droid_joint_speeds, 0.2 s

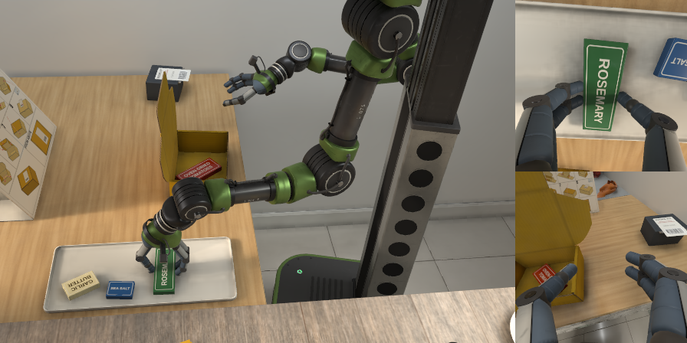R joints -4 -34 131 56 -52 47, 439 -122 170, 88 7 -47, 8 -100 0, 69, tips 0 -44 145, 12 43 147, -12 43 147. L joints 31 4 95 14 -61 159, 500 445 21, 0 0 -100, 98 22 0, 46, tips 0 31 145, 12 -32 146, -12 -32 147. Torso joints 721. Base. Camera 212 1328 1096, 7 -77 -64, -99 -13 5

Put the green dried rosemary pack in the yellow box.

[0.00, 0.00, 0.00, 0.00, 0.00, 0.00, 0.45, 0.000, 0.000, 0.000, 0.000, 0.000, 0.000, 0.000, 0.000, 0.000, 0.00, 0.00, 0.00, 0.00, 0.00, 0.00, 0.76, 0.000, -0.005, -0.001, 0.000, 0.000, 0.000, 0.000, 0.009, -0.002, 0.000, 0.000, 0.000, 0.00]
